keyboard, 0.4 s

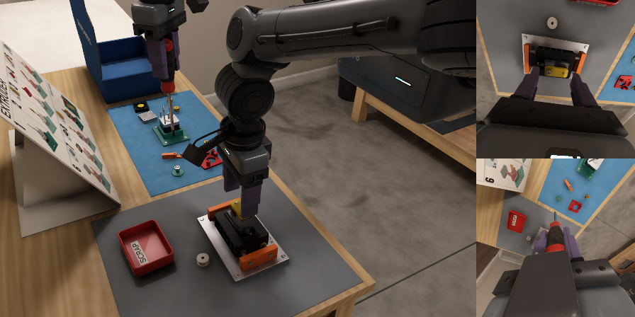R -133 324 713, 1 100 0, 40 0 91, 30. L 4 483 533, -2 100 4, -43 -4 90, 60. Base. Camera 595, 0 60 80, 100 0 0

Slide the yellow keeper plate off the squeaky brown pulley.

R> a5 w6 e1 x30 L> d1 f3 w4 k2 q1 l1
